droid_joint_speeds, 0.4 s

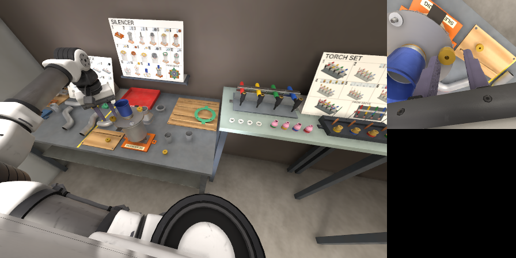R joints -96 106 86 83 75 96 -38, 583 451 224, 0 0 -100, -75 66 1, 35. Torso joints 560. Base. Head 11 49. Camera 247 15 609, 65 13 -75, 20 -98 0

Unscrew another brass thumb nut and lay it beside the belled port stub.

[0.02, -0.11, -0.12, -0.01, 0.11, 0.11, 2.16, 0.68, 0.000, 0.000, 0.000, 0.000, 0.00, 0.00]
